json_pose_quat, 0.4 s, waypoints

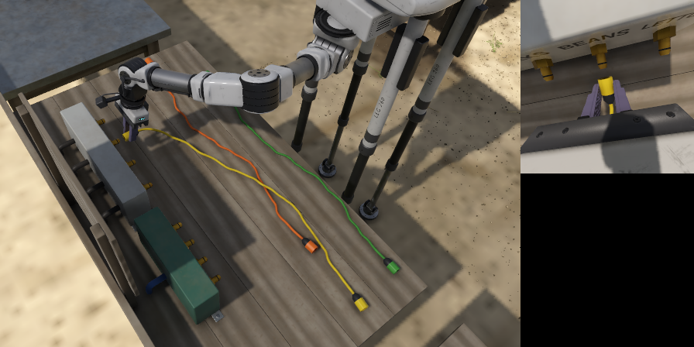R 808 -218 72, 24 -1 -97, 1 -100 1, 22. Base. Camera 1081 673 1133, -39 -43 -82, -79 60 6
{"arm": {"position": [0.808, -0.218, 0.072], "rotation": [0.005, 0.993, 0.005, 0.119], "gripper": 0.022}, "base": [0.000, 0.000, 0.000]}

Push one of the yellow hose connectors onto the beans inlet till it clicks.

{"arm": {"position": [0.814, -0.219, 0.073], "rotation": [0.006, 0.993, 0.002, 0.119], "gripper": 0.000}}
